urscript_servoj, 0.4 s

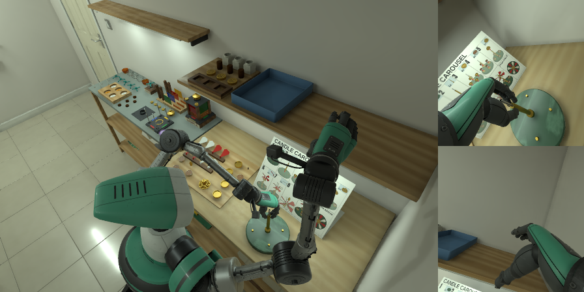R joints 128 39 -19 73 62 -96 25, 465 -303 676, 63 44 -64, 73 -4 68, 96, tips 15 -12 123, 21 106 124, 4 106 125, -13 107 122, -28 104 102. L joints 143 1 -112 98 96 -48 72, 439 -178 160, -2 -3 -100, -87 49 0, 11, tips 16 -33 124, 24 -59 126, 6 -58 125, -10 -43 56, -22 -42 51. Torso joints 193. Base. Camera -23 -514 1133, 43 58 -70, 75 -66 -9
servoj([2.2261, 0.6826, -0.3326, 1.2799, 1.0883, -1.6792, 0.4292]) # right
rq_move(0) # right
set_thumb([0.015, -0.012, 0.123]) # right
set_index([0.021, 0.106, 0.124]) # right
set_middle([0.004, 0.106, 0.125]) # right
set_ring([-0.013, 0.107, 0.122]) # right
set_little([-0.028, 0.104, 0.102]) # right
servoj([2.5032, 0.0117, -1.9567, 1.7167, 1.6720, -0.8461, 1.2558]) # left
rq_move(226) # left
set_thumb([0.016, -0.033, 0.124]) # left
set_index([0.024, -0.059, 0.126]) # left
set_middle([0.006, -0.058, 0.125]) # left
set_ring([-0.010, -0.043, 0.056]) # left
set_little([-0.022, -0.042, 0.051]) # left
set_torso([0.193])
set_base([0.000, 0.000, 0.0000])

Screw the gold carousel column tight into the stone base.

servoj([2.3533, -0.2109, -1.7920, 1.4739, 1.5763, -1.5165, 1.9728]) # left
rq_move(229) # left
set_index([0.024, -0.058, 0.126]) # left
set_middle([0.006, -0.058, 0.126]) # left
set_ring([-0.011, -0.043, 0.055]) # left
set_base([0.000, 0.000, -0.0004])
